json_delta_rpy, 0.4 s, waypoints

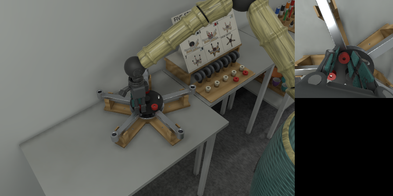R 752 -34 111, 0 0 -100, 80 -60 0, 37. Camera 192 629 1033, 43 -56 -71, -82 -57 -4

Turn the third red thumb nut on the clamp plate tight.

{"arm": {"position": {"x": 0.2, "y": -0.8, "z": -0.7}, "rotation": {"roll": 0.3, "pitch": 0.2, "yaw": 51.8}}}
